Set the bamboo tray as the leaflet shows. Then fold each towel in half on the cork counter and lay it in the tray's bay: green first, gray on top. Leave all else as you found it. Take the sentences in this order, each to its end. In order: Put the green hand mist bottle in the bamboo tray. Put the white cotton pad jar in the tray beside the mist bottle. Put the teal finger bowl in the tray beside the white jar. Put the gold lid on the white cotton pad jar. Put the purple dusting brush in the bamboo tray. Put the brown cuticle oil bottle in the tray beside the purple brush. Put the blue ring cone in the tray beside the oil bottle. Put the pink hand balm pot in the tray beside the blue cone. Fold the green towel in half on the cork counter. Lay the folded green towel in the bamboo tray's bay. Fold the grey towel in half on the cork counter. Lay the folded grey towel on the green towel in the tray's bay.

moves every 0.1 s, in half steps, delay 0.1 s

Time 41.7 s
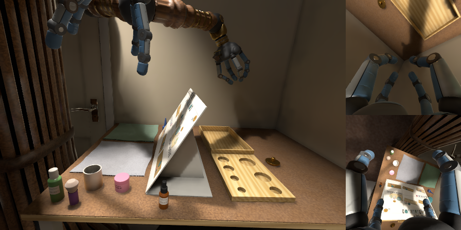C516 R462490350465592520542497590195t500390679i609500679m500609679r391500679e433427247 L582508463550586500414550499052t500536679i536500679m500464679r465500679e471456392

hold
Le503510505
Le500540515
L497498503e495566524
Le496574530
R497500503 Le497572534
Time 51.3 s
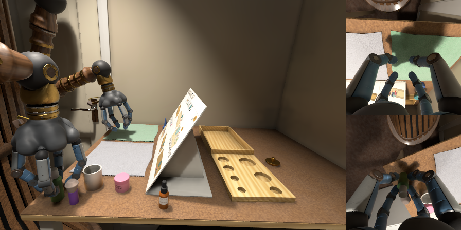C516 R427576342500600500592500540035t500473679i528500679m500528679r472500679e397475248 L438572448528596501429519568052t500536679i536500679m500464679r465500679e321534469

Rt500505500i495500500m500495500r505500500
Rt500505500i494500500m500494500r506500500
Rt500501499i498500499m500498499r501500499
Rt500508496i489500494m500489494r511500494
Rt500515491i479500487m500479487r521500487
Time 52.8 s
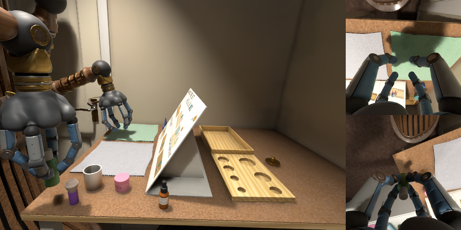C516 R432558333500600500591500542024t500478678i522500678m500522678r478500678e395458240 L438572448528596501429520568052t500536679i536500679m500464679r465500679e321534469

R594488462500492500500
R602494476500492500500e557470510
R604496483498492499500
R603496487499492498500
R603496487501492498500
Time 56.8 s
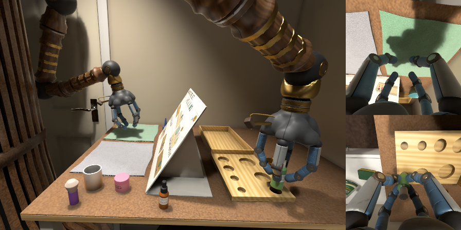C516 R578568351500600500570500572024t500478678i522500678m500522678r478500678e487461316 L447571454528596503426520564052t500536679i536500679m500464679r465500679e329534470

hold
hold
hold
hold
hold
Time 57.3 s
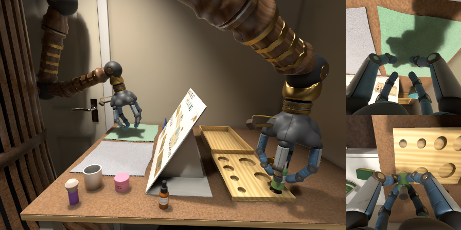C516 R580570352500600500570501572024t500478678i522500678m500522678r478500678e487461318 L449572455527596503426519564052t500536679i536500679m500464679r465500679e330534470

R495500503 L499500502
R496506505
R496508505
R495506503
R496504501
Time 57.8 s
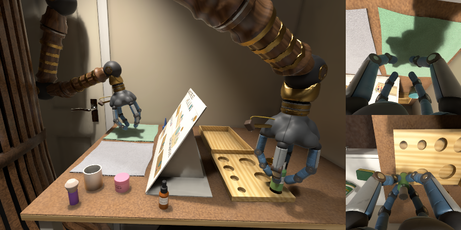C516 R579571352500600500570500572024t500478678i522500678m500522678r478500678e487462318 L449572455528596503426519564052t500536679i536500679m500464679r465500679e330534470

R496504499
R496504501
R498506501
R498506501
R498506501
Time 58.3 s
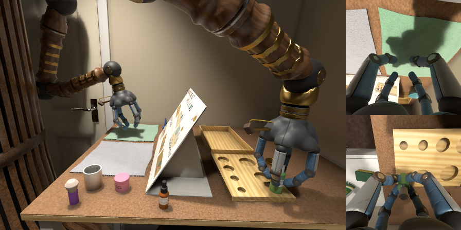C516 R579573352500600500570500572024t500478678i522500678m500522678r478500678e487463319 L448572455528596503426519564052t500536679i536500679m500464679r465500679e330534470

R498510501
R496514501
R498498501
hold
hold
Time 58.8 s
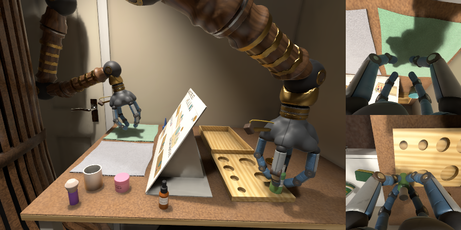C516 R579573352500600499570501572024t500479678i522500678m500523678r478500678e487464320 L448572455528596503426520564052t500536679i536500679m500464679r465500679e330534470

hold
hold
hold
R498492501
R499484504r525499485
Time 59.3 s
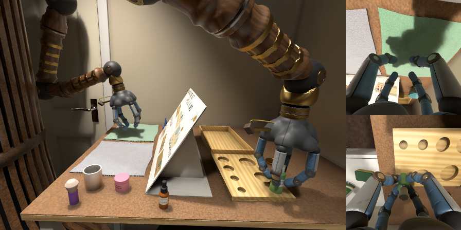C516 R579573352500600500570500572024t500479678i522500678m500523678r478500678e487464320 L448572455528596503426519564052t500536679i536500679m500464679r465500679e330534470

hold
R498492501
hold
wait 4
R498498501
R498500501
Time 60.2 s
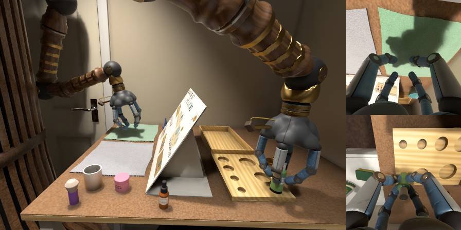C516 R579571352500600500570500572024t500478678i522500678m500522678r478500678e487463319 L448572455528596503426519564052t500536679i536500679m500464679r465500679e330534470

R497504503
R497506503
R496506501
R496506501
R498506501
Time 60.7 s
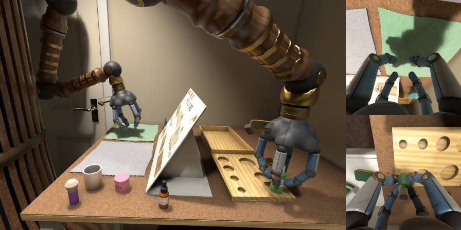C516 R579573352500600500570500572024t500478678i522500678m500522678r478500678e487464321 L448572455528596503426519564052t500536679i536500679m500464679r465500679e330534470

R498506501
R497506503
R495506503
hold
hold
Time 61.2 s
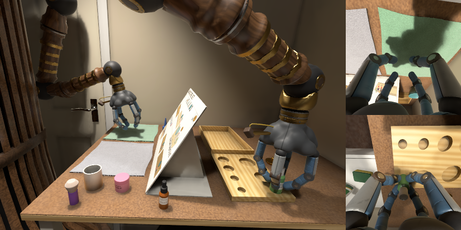C516 R579576352500600500570500572024t500478678i522500678m500522678r478500678e487466322 L448572455528596503426519564052t500536679i536500679m500464679r465500679e330534470

Ri475499485m501472483r525500485
R498496501
Rt500509495i487499493m501485492r513500493
R498496501500498500500t500501500i499500500m500499500r501500500
Rt500499500i501500500m500501500r499500500
Rt500499500i501500500m500502500r499500500
Rt500498499i501500499m500502499r498500499
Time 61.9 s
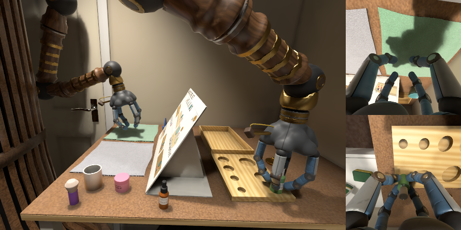C516 R579575352500600500569500572028t500476679i524500679m500524679r476500679e487466322 L448572455528596503426519564052t500536679i536500679m500464679r465500679e330534470

Rt500498499i502500499m500502499r498500499
Rt500495500i505500500m500505500r495500500
hold
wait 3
R496496499
hold
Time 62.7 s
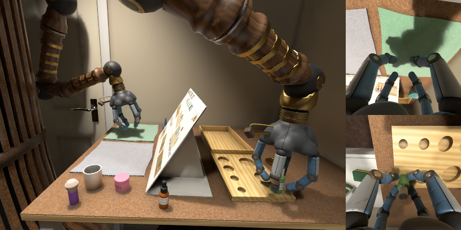C516 R579575352500600500569500572039t500471679i529500679m500530679r471500679e487466322 L448572455528596503426519564052t500536679i536500679m500464679r465500679e330534470

hold
hold
R495476503
R495450503
R496422499e506454471
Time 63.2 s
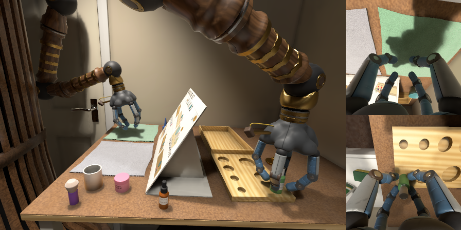C516 R579574352500600500569500572040t500471679i529500679m500530679r471500679e487465321 L449572455528596503426519564052t500536679i536500679m500464679r465500679e330534470

R490408497t500497500i503500500m500503500r497500500
R464422482t500491500i509500500m500508500r491500500
R434452463499502502500t500487500i513500500m500513500r487500500
R416478450501506502500e455482402
R409492448501506502500e447488406
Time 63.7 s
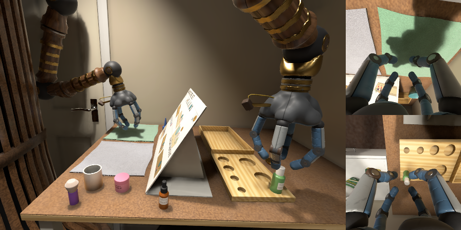C516 R572555347501600499569500572054t500463679i536500679m500536679r464500678e483453301 L448572455528596503426520564052t500536679i536500679m500464679r465500679e330534470

R405498447501504502500e442492411
R407500447501504502500e441494419
R407498447501506502500e440496425
R404500448499506502500e433496427
R403500452499506502500e431494433
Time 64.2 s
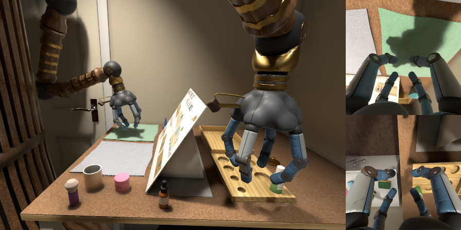C516 R548554332501600500573500568066t500457679i543500679m500543679r457500679e466449275 L448572455528596503426519564052t500536679i536500679m500464679r465500679e330534470

R400500458501506502500e432496440
R397498467501506502500e431494443
R394500477e433492450
R395500489499504502500e437492458
R394500502499506502500
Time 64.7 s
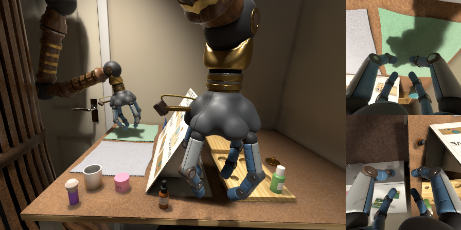C516 R521554321501600500576499564066t500457679i543500679m500543679r457500679e446447257 L448572455528596503426519564052t500536679i536500679m500464679r465500679e330534470

R394498514501508502500
R396498525501506502500
R399500536499506502500e465504484
R400500545499506502500
R406498555499504502500
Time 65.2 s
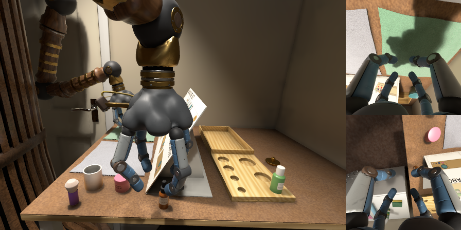C516 R492554325501600500580499560066t500457679i543500679m500543679r457500679e431447249 L448572455528596503426519564052t500536679i536500679m500464679r465500679e330534470

R411500560501504502500
R413500561499506502500
R413498561499506502500
R410498562499504502500
R410500562501504502500e508540517
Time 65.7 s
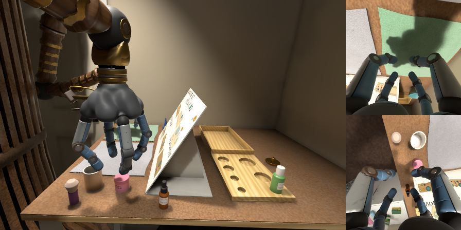C516 R467554340501600500583499555066t500457679i543500679m500543679r457500679e427455249 L448572455528596503426519564052t500536679i536500679m500464679r465500679e331534470

R413502561499504502500
R420510557500504500500
R443532540
R469552522499502502500
R487552509
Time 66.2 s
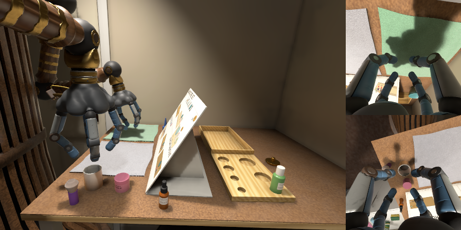C516 R446558355501600500585499552066t500457679i543500679m500543679r457500679e428469254 L448572455528596503426519564052t500536679i536500679m500464679r465500679e331534470

R495538503
R498520501
hold
hold
hold
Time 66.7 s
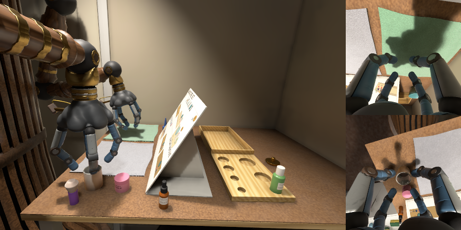C516 R444567355500600500586500552066t500457679i543500679m500543679r457500679e428474256 L448572455528596503426519564052t500536679i536500679m500464679r465500679e331534470

hold
hold
R499500502
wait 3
R498520501
R497540503
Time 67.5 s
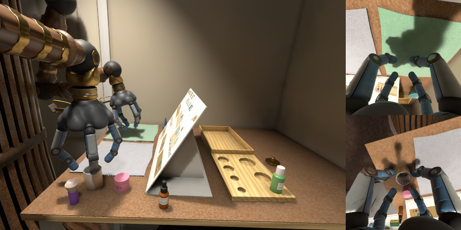C516 R445567356500600500586500552066t500457679i543500679m500543679r457500679e428474256 L448572455528596503426519564052t500536679i536500679m500464679r465500679e331534470

R497544503
R499540502t500502500i498500500m500497500r502500500
R498534501t500504500i495500500m500495500r504500500
R498524501t500504500
R498512501t500504500i495500500m500495500r504500500
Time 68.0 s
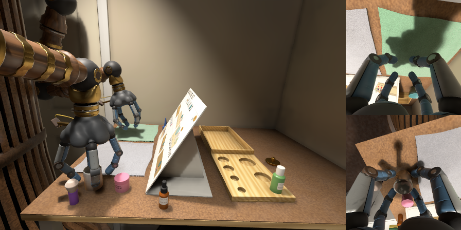C516 R445578356500600500586500552062t500459679i541500679m500541679r459500679e427479258 L448572455528596503426519564052t500536679i536500679m500464679r465500679e331534470

Rt500504500i495500500m500495500r504500500
Rt500504500i495500500m500495500r504500500
Rt500504500i495500500m500495500r504500500
Rt500504500i495500500m500495500r504500500
Rt500504500i495500500m500495500r504500500
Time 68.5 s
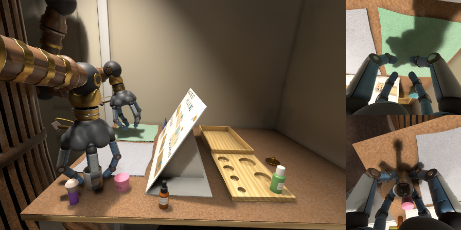C516 R445580356500600500586500552049t500465679i534500679m500534679r464500679e426479258 L448572455528596503426519564052t500536679i536500679m500464679r465500679e331534470

Rt500499500i500500499m500499500r504500500
Rt500501500i498500499m500498499r501500500
Rt500508496i488500494m500488494r510500495
Rt500516493i477500490m500478489r520500490
Rt500520490i471500485m500471485r527500486
Rm500473486r526500487
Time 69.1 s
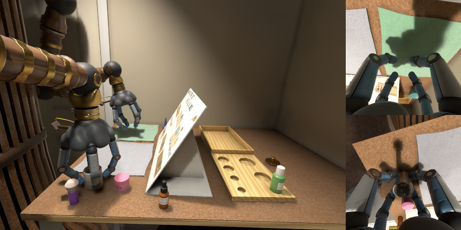C516 R445580356500600500586500552043t500468678i531500678m499531678r468500678e426479258 L448572455528596503426519564052t500536679i536500679m500464679r465500679e331534470

Ri473500486m501473486
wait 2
R498476501
R498450501
R498424501
R500406500
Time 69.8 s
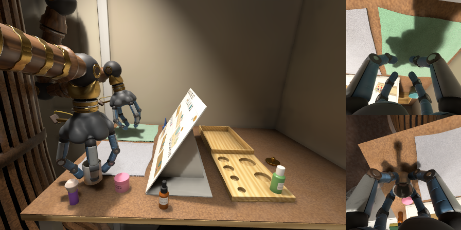C516 R445570356500600500586500552043t500468678i531500678m500531678r469500678e427475257 L448572455528596503426519564052t500536679i536500679m500464679r465500679e331534470

R516406486
R535418470500498500500
R557446453500496500500
R573476439500496500500
R579492431500496500500
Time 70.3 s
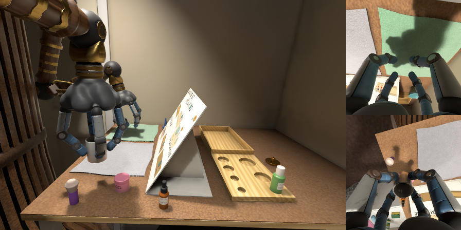C516 R455552348500600500585500553043t500468678i531500678m500531678r469500678e427462251 L448572455528596503426519564052t500536679i536500679m500464679r465500679e331534470

R581496431500496500500e492444483
R582498436500496500500e501452490
R583498440501494498500
R588498446499494498500
R591496450499496498500m502474487r526499487
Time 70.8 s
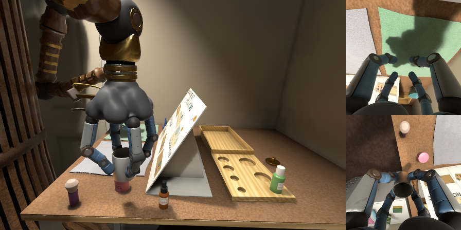C516 R478552330500600500582500557043t500468678i531500678m500531678r469500678e426448247 L449572455528596503426519564052t500536679i536500679m500464679r465500679e330534470

R595498458501496498500
R597498465501496498500e539488515
R599496473499494498500
R602496483
R604496493499496498500
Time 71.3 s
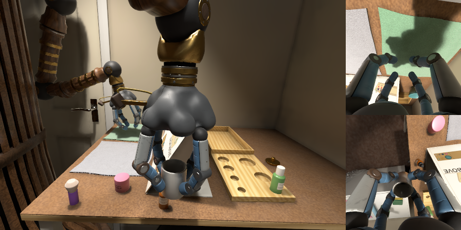C516 R506552320500600500579500561043t500468678i531499678m500531678r469500678e435444250 L448572455528596503426519564052t500536679i536500679m500464679r465500679e330534470

R603496502499494498500e567506542
R602496514e575504550
R599498525499496498500e578506557
R596498537499494498500i473502487r525498487e576512563
R590498548499494498500e574514568
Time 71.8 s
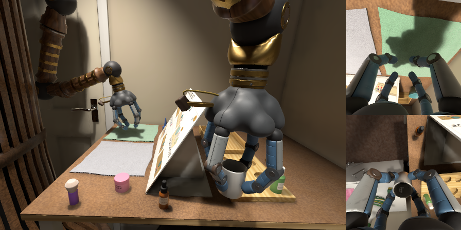C516 R535552323499600500576500565043t500468678i531499678m500531678r469500678e454446263 L449572455528596503426519564052t500536679i536500679m500464679r465500679e330534470

R585496561499496498500e573512574
R578496569499496498500e571512580
R572496578499494498500e564512582
R566498583e563512588
R563498586499496498500e559510593
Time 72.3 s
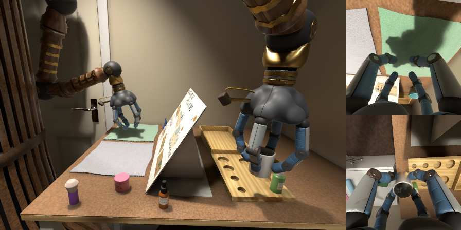C516 R560552343499600500573501569043t500468678i531500679m500531678r469500678e477450289 L449572455528596503426519564052t500536679i536500679m500464679r465500679e330534470

R561498587501494498500e556510599
R559504585e550512603
R556512582499496496500
R542532566
R528550543499498498500
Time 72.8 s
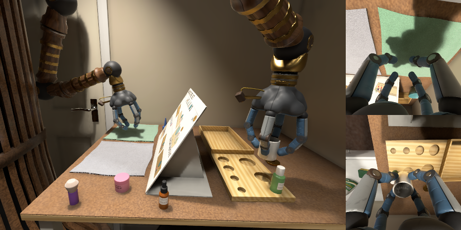C516 R575554364499600501570500572043t500468678i531500679m500531678r469500678e488452311 L448572455528596503426519564052t500536679i536500679m500464679r465500679e330534470

R513564522
R502568509
R498558501e498532537
R496542499
R496522501
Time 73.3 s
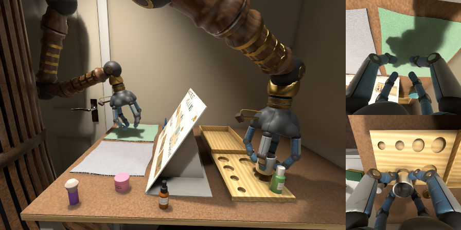C516 R579571368499600500570500572043t500468678i531500679m500531678r469500678e489462327 L448572455528596503426519564052t500536679i536500679m500464679r465500679e330534470

hold
hold
hold
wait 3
R496496501
hold
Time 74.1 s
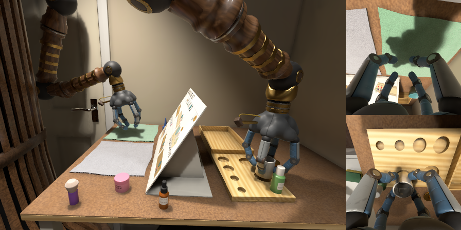C516 R578573368500600500570500572043t500468678i531500679m500531678r469500678e489464328 L448572455528596503426519564052t500536679i536500679m500464679r465500679e330534470

hold
hold
R498498501
R498502501
R497504503
R497506503
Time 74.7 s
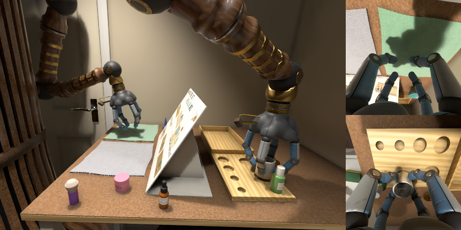C516 R578574368500600500570500572043t500468678i531500679m500531678r469500678e489464328 L448572455528596503426519564052t500536679i536500679m500464679r465500679e330534470

R498508501
R496508501i473501486m503474487r525497487
R496506501
R496506501
R498508501
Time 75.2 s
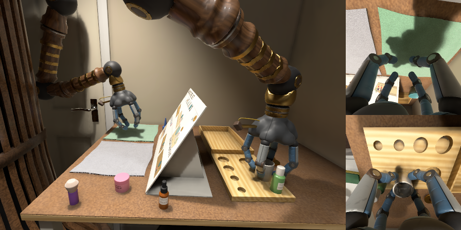C516 R578576368500600500570500572043t500468678i531500679m500530678r469500678e489466330 L448572455528596503426519564052t500536679i536500679m500464679r465500679e330534470

R498508501
R498504501
hold
hold
R496496501500498500500t500515493i479501490m502480491r519498491
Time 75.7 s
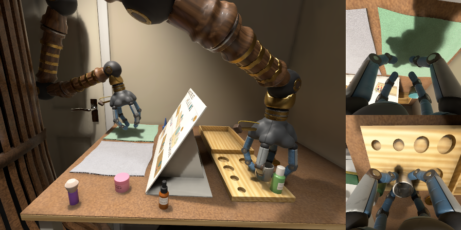C516 R578578368500600500570500572043t500468678i531500679m500530678r469500678e488467332 L448572455528596503426519564052t500536679i536500679m500464679r465500679e330534470

R496496501500496500500t500505498i493500497m501493497r507499497
Rt500499500i501500500m500501500r499500500
Rt500499500i501500500r499500500
Rt500498500i501500500m500501500r498500500
Rt500498500i502500500m500502500r498500500
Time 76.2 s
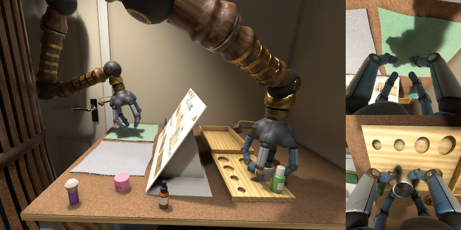C516 R578578368500600500568500573048t500465679i533499679m500533679r466500678e488467332 L448572455528596503426519564052t500536679i536500679m500464679r465500679e330534470

Rt500495500i506500500m500506500r495500500
Ri506500500m500507500r495500500
Rm500505500
hold
R496488499
R496468499
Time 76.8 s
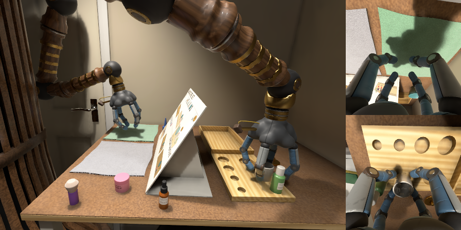C516 R578578368500600500568500573059t500461679i539499679m500539679r461500678e488467332 L448572455528596503426519564052t500536679i536500679m500464679r465500679e330534470

R498440501
R497414503e509452469
R488412520500502500500t500495500i505500500m500505500r495500501e509448474
R475436551500508500500t500489500i510501500m500511500r489500501e510464494
R465466582499510502500t500485500i515501500m500516500r484500500e507484519
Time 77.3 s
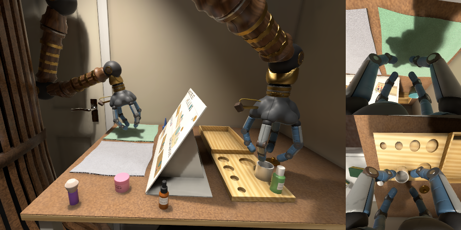C516 R576559373501600500570499571068t500456679i543500679m500543679r457500679e490456322 L448572455528596503426519564052t500536679i536500679m500464679r465500679e330534470

R461486597499512502500t500483500i518500500m500518500r482500500e507494533
R459498603501514502500t500485500i517500500m500516500r484500500e509504544
R458500598502512501500r489500500e509506544
R463500581500510500500e507504541
R474498557500508500500
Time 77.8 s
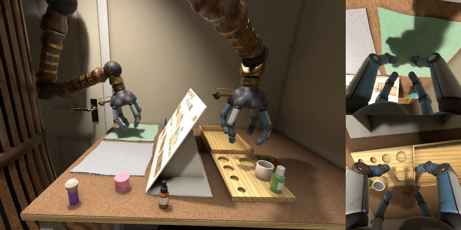C516 R566558398500600499578500562108t500436679i564500679m500563679r436500679e492455331 L449572455528596503426520564052t500536679i536500679m500464679r465500679e330534470

R484498535502504501500
R492498514
hold
hold
hold
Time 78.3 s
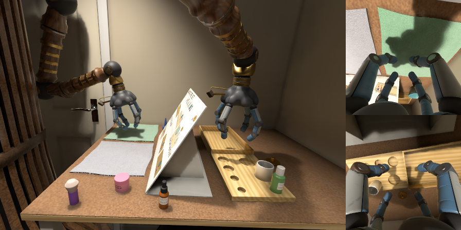C516 R564558403500600500579500561108t500436679i565500679m500564679r436500679e492455333 L448572455528596503426519564052t500536679i536500679m500464679r465500679e330534470

B506501508
B516502523
B527504537
B533505545
B533506545
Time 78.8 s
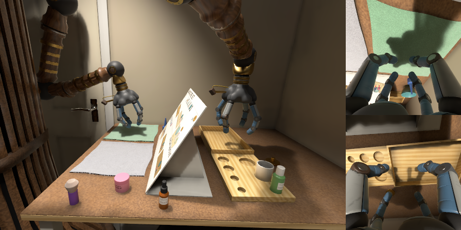C516 R571557422500600501574499567108t500436679i565500679m500564679r436500679e503456344 L452572464528596505421520558052t500536679i536500679m500464679r465500679e333534470

B528505539
B518503525
R486488492 B506501510
hold
hold
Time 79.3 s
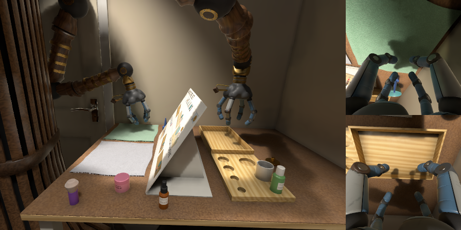C516 R579558448500600500567500574108t500436679i565500679m500564679r436500679e521455365 L456572478527596507416520550052t500536679i536500679m500464679r465500679e336534471

hold
hold
hold
hold
hold
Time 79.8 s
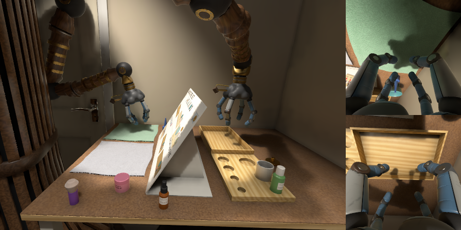C516 R579559447500600500567500574108t500436679i565500679m500564679r436500679e520456365 L456572477527596508416519550052t500536679i536500679m500464679r465500679e337534471

hold
hold
R485502517
R473508538
R457512559500502500500
